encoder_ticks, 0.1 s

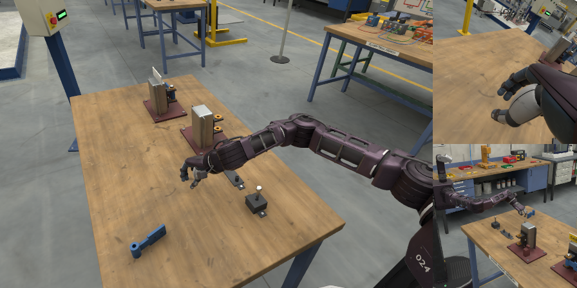R joints 86 62 -82 89 45 -81 96, 591 -402 97, 28 4 -96, 46 -88 10, 22, tips 12 22 105, 20 57 105, 5 57 105, -8 34 55, -18 33 50. Torso joints 590. Base. Camera 637 127 681, -18 -75 -64, -98 21 3
3032,2751,1113,3065,2558,1125,3143,22,12,22,105,20,57,105,5,57,105,-8,34,55,-18,33,50,590,0,0,2048

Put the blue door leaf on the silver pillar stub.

3024,2632,1116,2967,2539,1127,3148,22,12,22,105,20,57,105,5,57,105,-8,34,55,-18,33,50,590,0,0,2048
